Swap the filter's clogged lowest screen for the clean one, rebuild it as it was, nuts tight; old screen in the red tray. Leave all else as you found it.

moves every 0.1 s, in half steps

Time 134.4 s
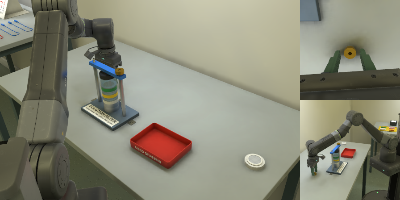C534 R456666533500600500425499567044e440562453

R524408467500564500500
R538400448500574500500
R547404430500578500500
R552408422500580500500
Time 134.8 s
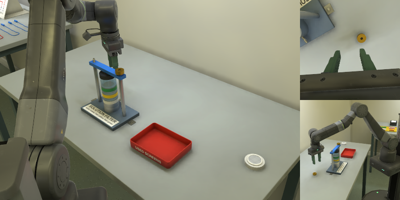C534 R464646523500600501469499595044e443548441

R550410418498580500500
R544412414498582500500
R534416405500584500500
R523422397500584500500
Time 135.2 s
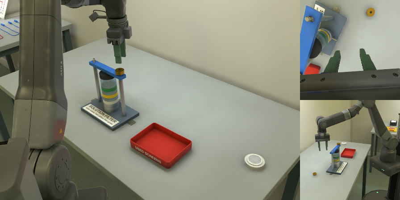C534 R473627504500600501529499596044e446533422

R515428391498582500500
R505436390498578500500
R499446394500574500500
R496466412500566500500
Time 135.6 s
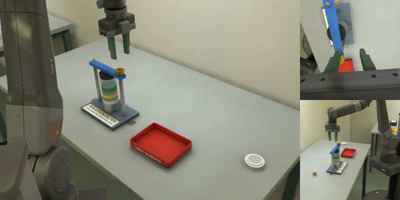C534 R475614481500600501577499564044e445522399

R495486434498556500500
R496508462498540500500
R499518484498526500500
R498514496500514500500
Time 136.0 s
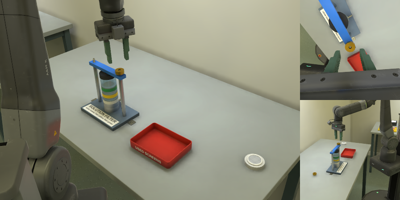C534 R475614472500600500593500536044e444520392

hold
R498500498500500500500
hold
hold
R500498500
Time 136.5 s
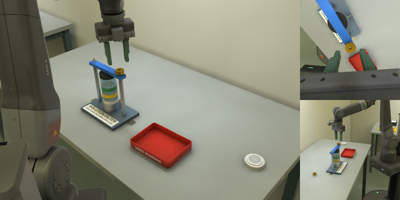C534 R475615472500600500594500534044e444520392

R500506500500494500500
R500520500500486500500
R500532500500478500500
R500536500500476500500
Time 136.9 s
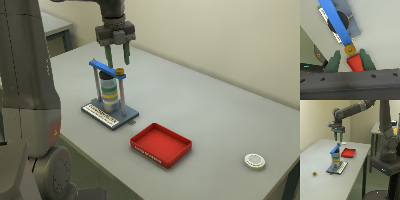C534 R475619472500600500590500543044e444520394

R500534498500480500500
R500526498
R498516498500496500500
R498506498
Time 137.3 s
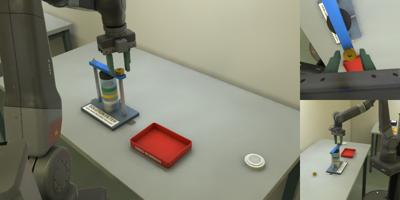C534 R475625472500600500586500551044e445521397

hold
R500498498500500500460
R500498498500500500460
R500500498500500500460
hold
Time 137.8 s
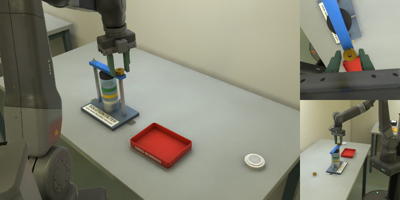C534 R475625472500600500586500551030e445521397

R498498498500500500470
hold
hold
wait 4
R500498500500458500500
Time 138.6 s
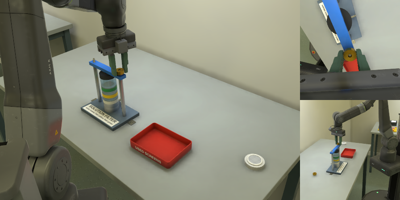C534 R475625472500600500584500554028e445521397

R500498500500416500500
R500498500502392500500
R500498500502382500500
R500498500502380500500
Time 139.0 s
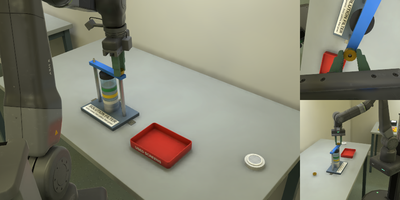C534 R475625472500600500519500598028e445521397

R500498500500380500500
R500498500500378500500
R500498500502378500500
R500498498502380500500
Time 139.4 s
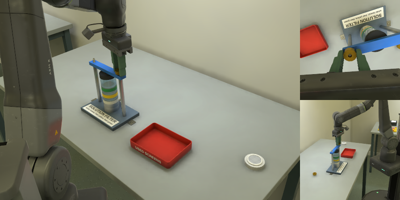C534 R475625472500600500435500576028e445521397

R500498498500380500500
R500498498500380500500
R500498498500380500500
R500498498500378500500
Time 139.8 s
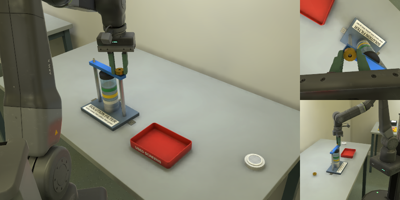C534 R475625472500600500400500498028e445521397

R500498498500378500500
R500498498500380500500
R500498498500380500500
R500498498500378500500
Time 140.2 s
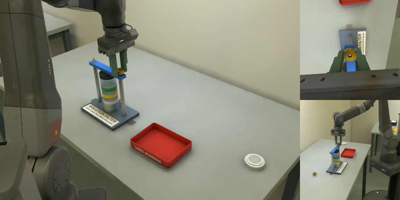C534 R475625472500600500439500420028e445521397

R500498498500378500500
R500498498500380500500
R500498498500380500500
R500498498500380500500
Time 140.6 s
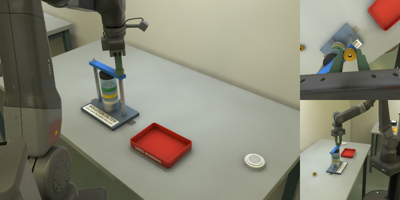C534 R475625472500600500524500403028e445521397

R500498498500380500500
R500498500500386500500
R500498500500400500510
R500498500500440500509
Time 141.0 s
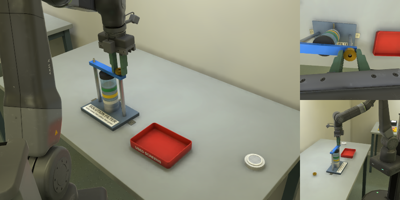C534 R475625472500600500585500447028e445521397

R500498500500478500500
hold
hold
hold
R498500498500508500500
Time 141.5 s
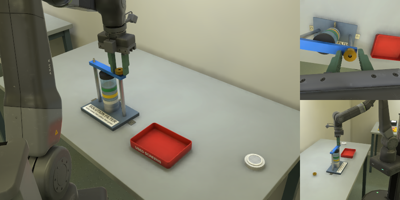C534 R475625472500600500587500451037e445521397

R498500498500542500500
R500498498500580500500
R500498498500606500500
R500498498500616500500
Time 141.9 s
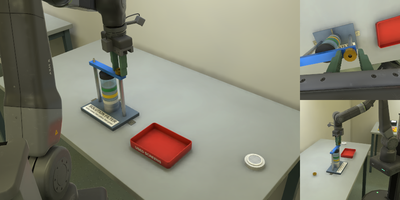C534 R475625472500600500552500414037e445521397

R498500498500620500500
R498500498500622500500
R498500498500620500500
R500498498500620500500
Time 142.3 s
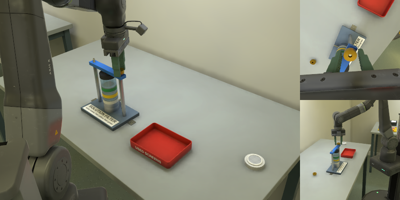C534 R475625472500600500466500406037e445521397

R500498498500620500500
R500498498500622500500
R498498498500622500500
R498498498500620500500
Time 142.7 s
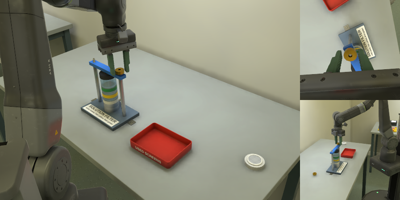C534 R475625472500600500405500468037e445521397

R498500498500620500500
R500500498500620500500
R500500500500620502500
R500498500500620502500
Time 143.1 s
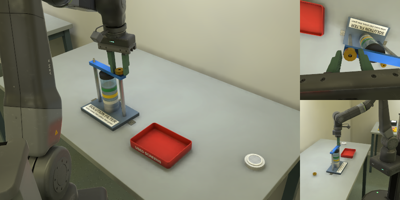C534 R475625472500600500416500554037e445521397

R498498498500622500500
R498498498500622500500
R498500498500620500500
R500500498500620500500
